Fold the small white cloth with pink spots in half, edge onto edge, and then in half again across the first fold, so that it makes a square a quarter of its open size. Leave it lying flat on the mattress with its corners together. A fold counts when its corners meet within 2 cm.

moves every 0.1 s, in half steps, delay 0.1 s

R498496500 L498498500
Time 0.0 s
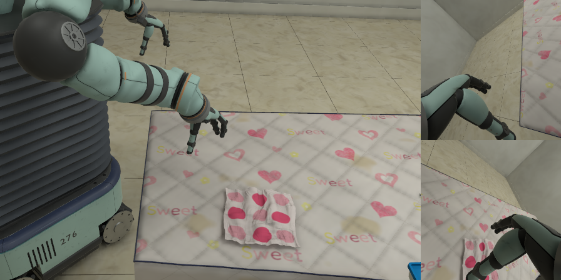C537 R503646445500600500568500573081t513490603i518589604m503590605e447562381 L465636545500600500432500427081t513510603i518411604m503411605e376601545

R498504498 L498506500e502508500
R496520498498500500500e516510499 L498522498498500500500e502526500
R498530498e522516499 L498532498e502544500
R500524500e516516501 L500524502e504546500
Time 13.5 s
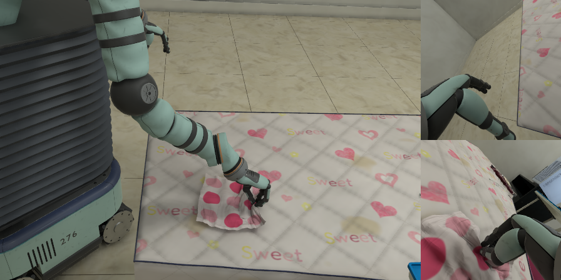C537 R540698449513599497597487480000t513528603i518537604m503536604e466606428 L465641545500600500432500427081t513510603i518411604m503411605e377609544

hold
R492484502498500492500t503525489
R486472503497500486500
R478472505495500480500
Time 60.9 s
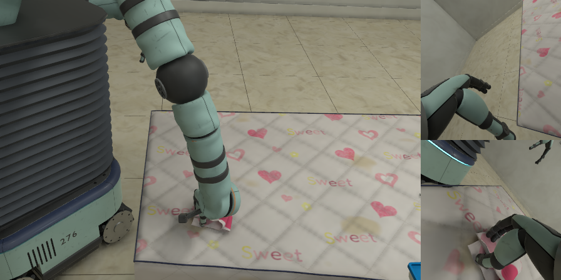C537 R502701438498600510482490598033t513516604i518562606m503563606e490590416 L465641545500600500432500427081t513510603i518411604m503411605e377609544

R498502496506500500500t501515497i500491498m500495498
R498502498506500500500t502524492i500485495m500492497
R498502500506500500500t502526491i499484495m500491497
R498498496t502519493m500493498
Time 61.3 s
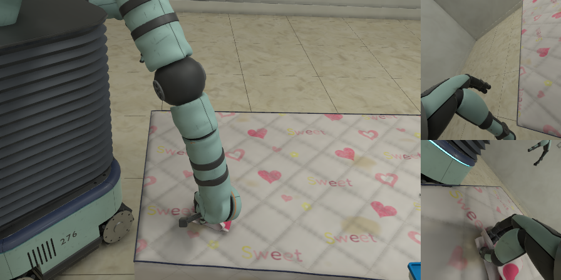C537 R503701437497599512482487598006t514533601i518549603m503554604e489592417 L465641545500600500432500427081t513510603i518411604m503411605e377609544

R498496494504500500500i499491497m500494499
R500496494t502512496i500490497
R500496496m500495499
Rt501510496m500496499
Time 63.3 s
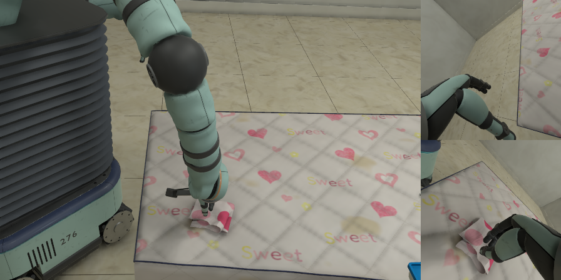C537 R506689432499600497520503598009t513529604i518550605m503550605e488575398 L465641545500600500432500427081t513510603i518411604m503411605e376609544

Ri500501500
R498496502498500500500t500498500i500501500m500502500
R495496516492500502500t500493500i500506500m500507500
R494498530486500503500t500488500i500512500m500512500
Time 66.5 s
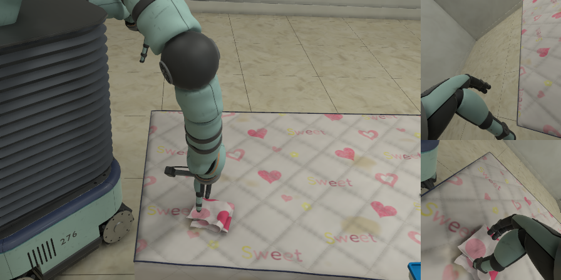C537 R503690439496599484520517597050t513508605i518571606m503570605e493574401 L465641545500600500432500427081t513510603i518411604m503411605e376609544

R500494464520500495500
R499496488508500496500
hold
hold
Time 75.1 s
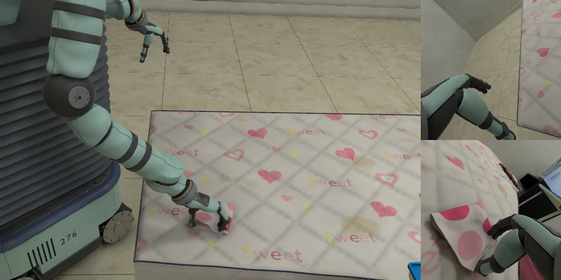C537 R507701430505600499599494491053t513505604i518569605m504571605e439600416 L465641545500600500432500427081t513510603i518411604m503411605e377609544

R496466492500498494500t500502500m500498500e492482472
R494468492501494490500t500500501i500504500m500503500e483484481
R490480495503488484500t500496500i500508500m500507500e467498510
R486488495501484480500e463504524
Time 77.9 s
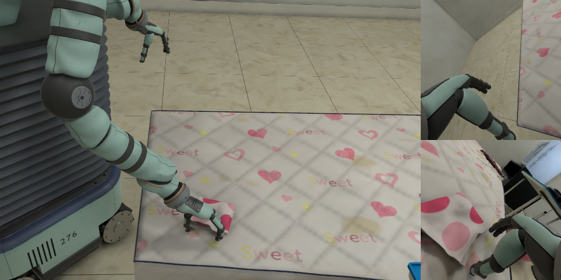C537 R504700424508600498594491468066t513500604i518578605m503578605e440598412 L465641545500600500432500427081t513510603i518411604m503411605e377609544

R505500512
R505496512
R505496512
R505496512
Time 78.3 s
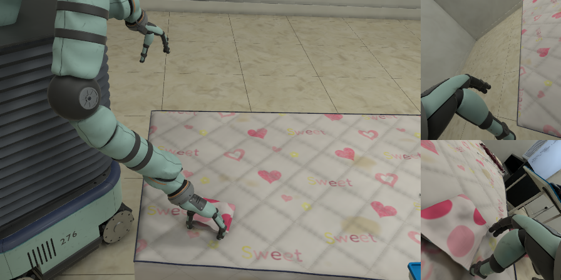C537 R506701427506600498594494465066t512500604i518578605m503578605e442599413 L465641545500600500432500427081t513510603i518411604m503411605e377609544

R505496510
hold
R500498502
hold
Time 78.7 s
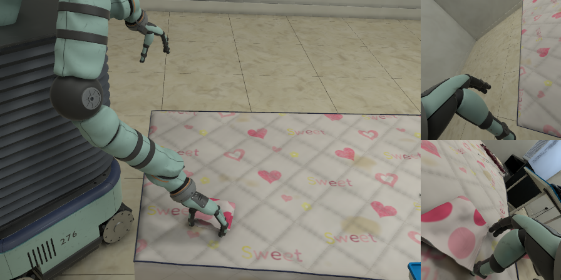C537 R506701428506600498594494465066t512500604i518578605m503578605e443600414 L465641545500600500432500427081t513510603i518411604m503411605e377609544

hold
R497494490500500498500
R495490482500496496500
R495484480499490488500
R493480484499482480500
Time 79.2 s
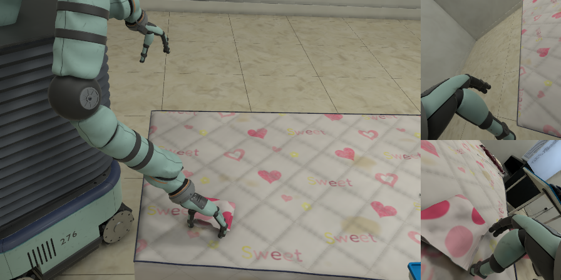C537 R506700426507600498594493467066t512500604i518578605m503578605e442599413 L465641545500600500432500427081t513510603i518411604m503411605e377609544

R491480489499478478500e483490489
R490482495497476476500
R488484501497474474500
R486488505499474474500
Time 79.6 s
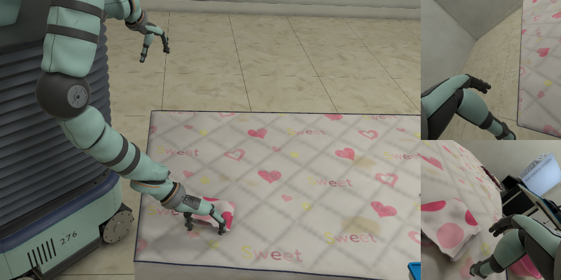C537 R505697424523597499595477481066t512500604i518578605m503578605e438597410 L465641545500600500432500427081t513510603i518411604m503411605e377609544

R488490507499474474500
R487490509499474474500
R485490509499474474500
R485492509499474474500
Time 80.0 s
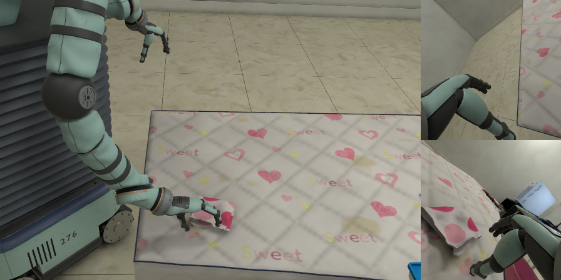C537 R503695426542591504591458500066t512500604i518578605m503578605e442596409 L465641545500600500432500427081t513510603i518411604m503411605e377609544

R487492509499474474500
R488492507499476476500
R492494506499486484500
hold
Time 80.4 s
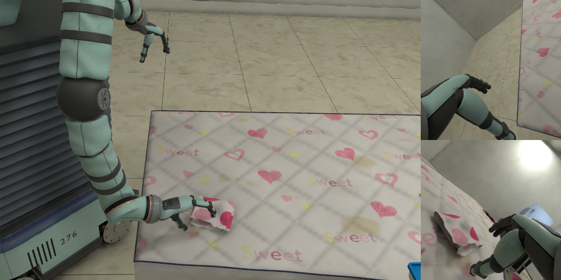C537 R500693428557581513580442517066t512500604i518578605m503578605e447600413 L465641545500600500432500427081t513510603i518411604m503411605e377609544

hold
hold
R498498496488510497500
R499498490476518495500
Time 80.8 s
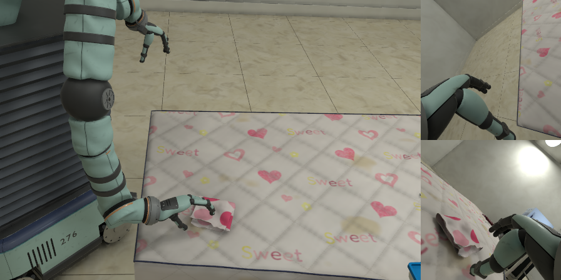C537 R500693428559580514578440519066t512500604i518578605m503578605e447601414 L465641545500600500432500427081t513510603i518411604m503411605e377609544

R499496488472522492500
R499496488470522492500
R499498488470522492500
R499498490472522492500
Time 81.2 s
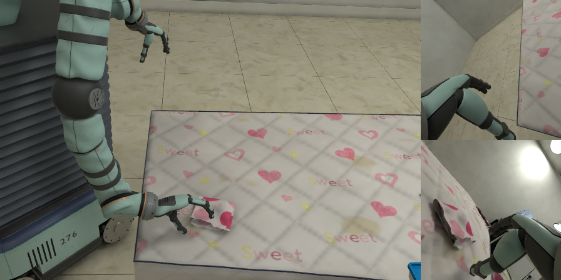C537 R500693425562577489578440519066t512500604i518578605m503578605e442602418 L465641545500600500432500427081t513510603i518411604m503411605e377609544

R501498490472522492500
R501498488472522492500
R498498492484514497500
R498498500494504500500
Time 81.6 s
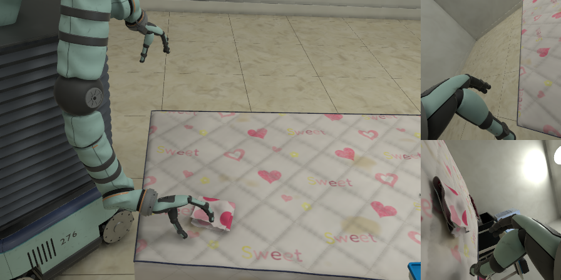C537 R500693421563569463577440519066t512500604i518578605m503578605e441605426 L465641545500600500432500427081t513510603i518411604m503411605e377609544

hold
hold
R500494506512496507500t500504500i500496500m500497500
R501492512523490513500t500510500i500491500m500491500
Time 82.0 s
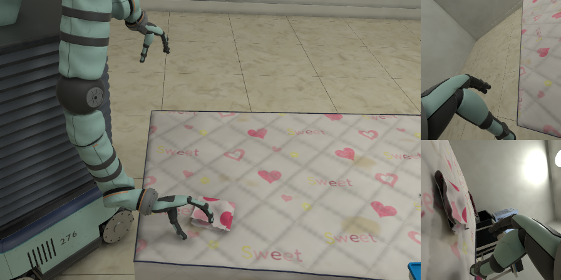C537 R500693421562568460578440519066t512500604i518578605m503578605e441605427 L465641545500600500432500427081t513510603i518411604m503411605e377609544

R501490514527486515500t500503500i500499500m500498500
R499492516529486518500t500509500i500495500m500497500
R499492516529486518500t500502500m500498500
R499492516527486517500t500505500i500495500m500495500
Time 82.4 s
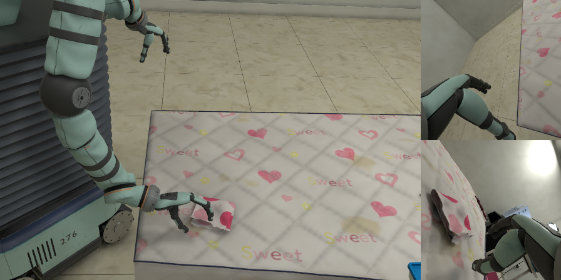C537 R500692425556580479583446515055t513506604i518574605m503574605e437600417 L465641545500600500432500427081t513510603i518411604m503411605e377609544

R501492516527486517500t500504500i500495500m500495500
R503494520525488517500m500495500
R507498526517492519500t500508500i500495500m500498500
R508502532507496518500t501518497i500489498m500495499
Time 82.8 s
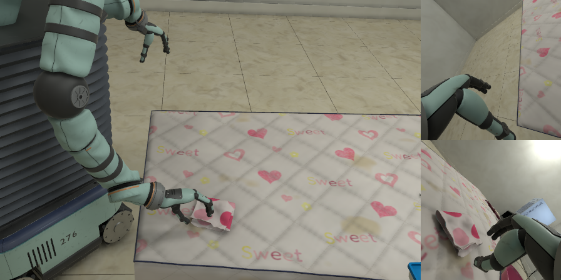C537 R500692430545589501588455513044t513511604i518567605m504568605e439595408 L465641545500600500432500427081t513510603i518411604m503411605e377609544

R508508528501498514500t500502500i500498500m500499500
R507512520500498508500t500495500i500503500
R503516512500500502500i500506501
R500516504500500498500
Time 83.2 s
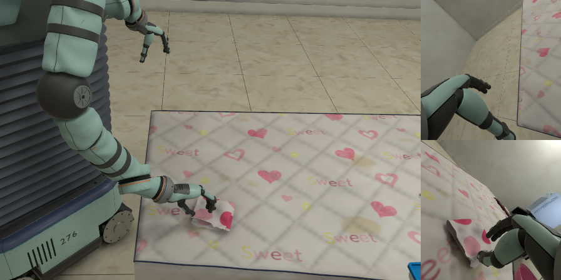C537 R502694436535594505592465514033t513518604i518563605m504566605e440596409 L465641545500600500432500427081t513510603i518411604m503411605e377609544

R498516500500500496500
R500516500
R500508498500500498500
R500500500
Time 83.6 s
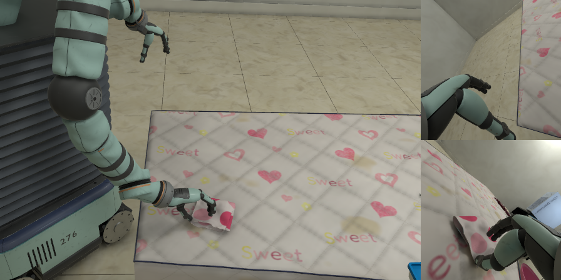C537 R502699436537593505592463514041t513513604i518566605m504566605e443599412 L465641545500600500432500427081t513510603i518411604m503411605e377609544

hold
hold
R502488498499500510500t500499501
R504476496497500520500e478478471
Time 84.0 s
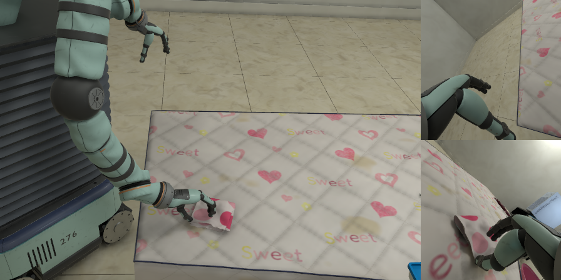C537 R502699436537593505592463514041t512513604i518566605m504566605e444599413 L465641545500600500432500427081t513510603i518411604m503411605e377609544

R508476492497500524500e477480475
R513482487497498524500e483488487
R515490481497498520500
R515496481497498514500
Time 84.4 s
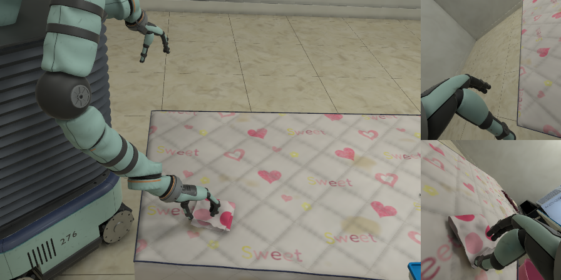C537 R503695435520598503597479515042t512512605i518566605m504566605e439595408 L465641545500600500432500427081t513510603i518411604m503411605e377609544

R509498488500498508500
hold
hold
hold
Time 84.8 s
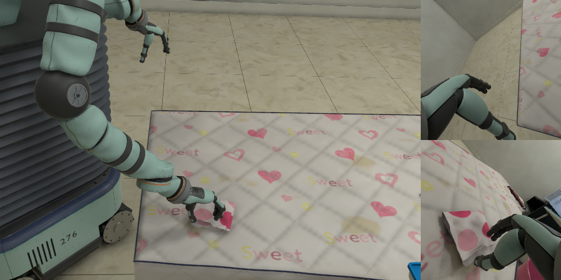C537 R505695432513599502598487516042t512512605i518566605m504566605e439595407 L465641545500600500432500427081t513510603i518411604m503411605e377609544

R495494490493500488500
R491490481485498475500
R489488483486498471500
R489490483486498471500
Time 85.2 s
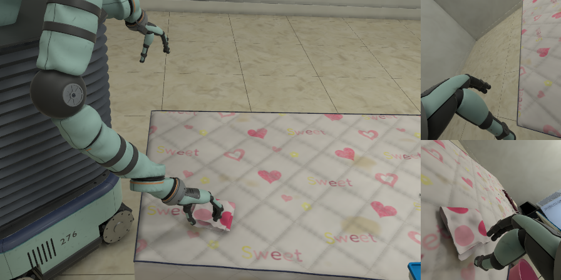C537 R504694429525597496595477518042t512512605i518566605m504566605e438595408 L465641545500600500432500427081t513510603i518411604m503411605e377609544

R489494485484498471500
R491496487484498471500
R491498487486498471500
R491498487486500471500
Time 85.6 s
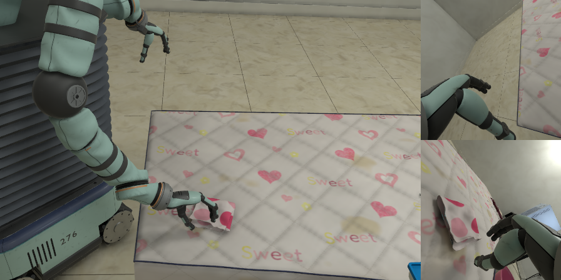C537 R503693426545588486588459524042t512512605i518566605m504566605e437596410 L465641545500600500432500427081t513510603i518411604m503411605e377609544

R491500487484500471500
R493500488483498473500
R493500488483498473500
R493500490485500473500
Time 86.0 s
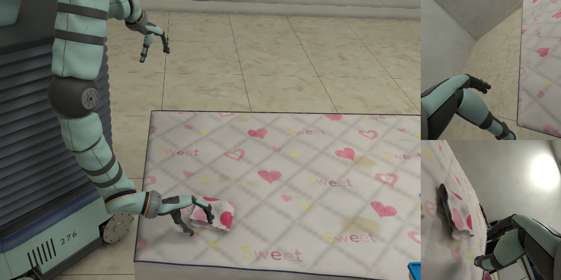C537 R502693423563574477577444531042t512512605i518566605m504566605e441601418 L465641545500600500432500427081t513510603i518411604m503411605e377609544

R494498494491500483500
hold
hold
hold
R506498504507500512500
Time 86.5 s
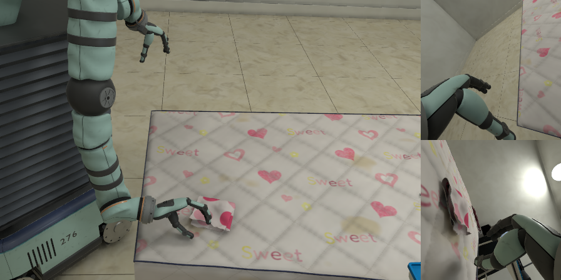C537 R501693421570566473571439534042t512512605i518566605m504566605e446606426 L465641545500600500432500427081t513510603i518411604m503411605e377609544

R509498511515500525500
R509496515518500529500
R509496515520498531500
R509496515520498531500
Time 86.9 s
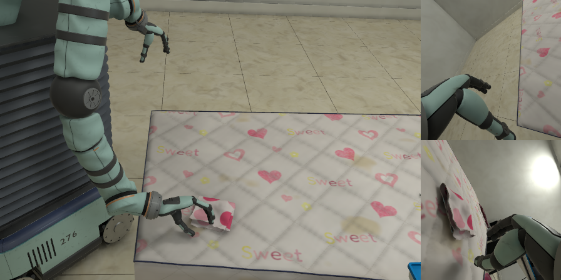C537 R502694424559578479580447529042t512512605i518566605m504566605e441601417 L465641545500600500432500427081t513510603i518411604m503411605e377609544

R509498515518498529500
R509498515518498529500
R511498513518498529500
R511500513520498529500
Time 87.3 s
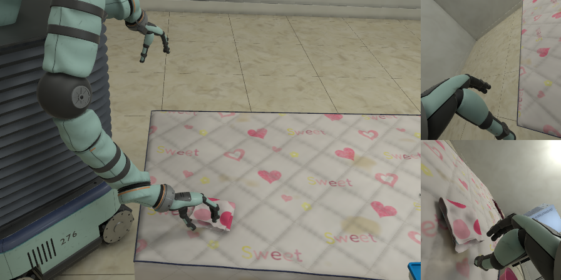C537 R504695427539592492590463523042t512512605i518566605m504566605e439596409 L465641545500600500432500427081t513510603i518411604m503411605e377609544

R511504515522500529500
R507508512521500527500
R507512512519500523500
R508514508513500517500
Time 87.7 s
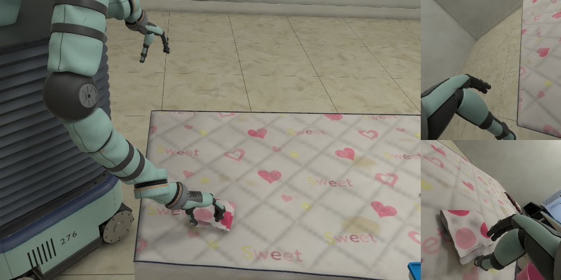C537 R506696431518598508596480519042t512512605i518566605m504566605e444594405 L465641545500600500432500427081t513510603i518411604m503411605e377609544

R506514504507500510500
R502512502502500506500
R502512502500500504500
hold
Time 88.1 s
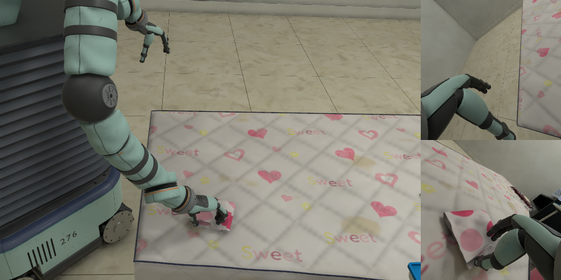C537 R507700433509599514598488518042t512512605i518566605m504566605e452595405 L465641545500600500432500427081t513510603i518411604m503411605e377609544

hold
Rt500501499
hold
Rt499498499i500503500m500503500
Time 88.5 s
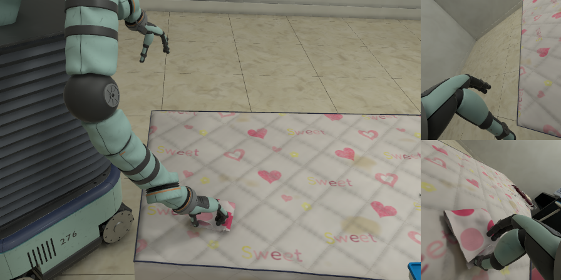C537 R507701432507599514598490518042t513512605i518566605m504566605e452595405 L465641545500600500432500427081t513510603i518411604m503411605e377609544

R502502502t499491500i500509500m500509500
R504502502500500500500t499489500m500511500
R504502502t499489500m500510500
R504502504500500500500t499489500m500503500
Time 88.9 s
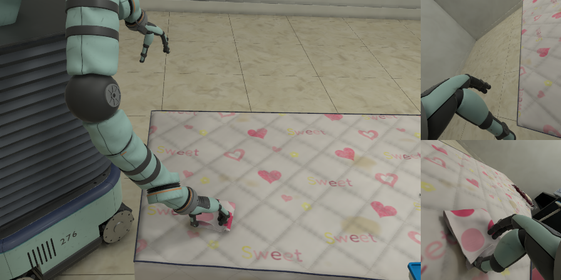C537 R507701432507599514598491518051t513509604i518573605m504573605e453595405 L465641545500600500432500427081t513510603i518411604m503411605e377609544

R504502504t499489500m500499500
R504502502500500500500t498490500
R502502502
hold
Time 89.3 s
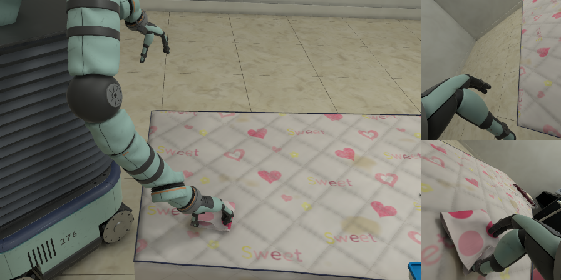C537 R509701433505599514598492518059t513503604i518575605m504576605e453595406 L465641545500600500432500427081t513510603i518411604m503411605e377609544

hold
R496496500
R494488498t499496500i500499500
R496480496t500506500i500496500m500498500
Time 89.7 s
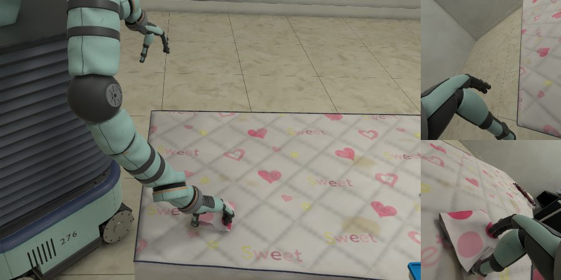C537 R509701433505599514598493518062t513500605i518575605m504575605e453595406 L465641545500600500432500427081t513510603i518411604m503411605e377609544

R498474494t501516500i500492500m500496500e478492491
R496474492500500500500t501524499i500487500m500493500e470494494
R496474492t500499500i500504500m500501500e468496498
R498480494e480496499
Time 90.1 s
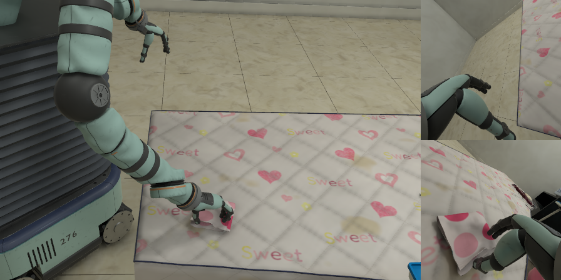C537 R508696431505599514598492518045t513512605i518567605m504572605e447594404 L465641545500600500432500427081t513510603i518411604m503411605e377609544

hold
Rm500502500
hold
R498496498498500496500
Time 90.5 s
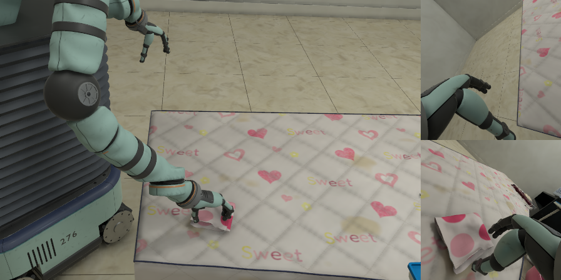C537 R508694431505599514598492518058t512504605i518575605m504574605e445593404 L465641545500600500432500427081t513510603i518411604m503411605e377609544

R492492492491502485500
R485490487483504475500
R481490487480504471500
R483492487480504469500
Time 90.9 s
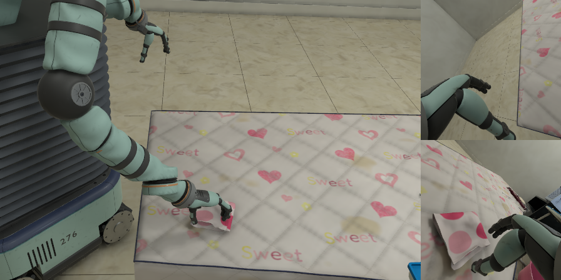C537 R507693429515599507597484518059t512504605i518575605m504575605e441593405 L465641545500600500432500427081t513510603i518411604m503411605e377609544

R483496487480504469500
R485498487480504469500
R487498489480504469500
R486500491480504469500
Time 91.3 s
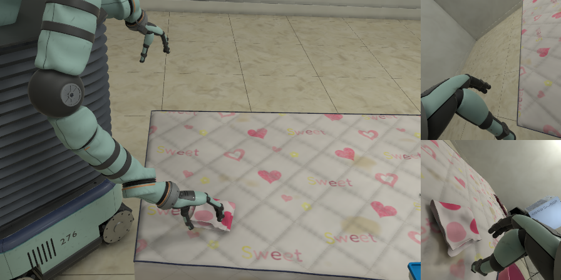C537 R504693425538592491592464519059t512504605i518575605m504575605e436595409 L465641545500600500432500427081t513510603i518411604m503411605e377609544

R487500489478504469500
R486500491478504469500
R488502491480504469500
R488502491482504471500
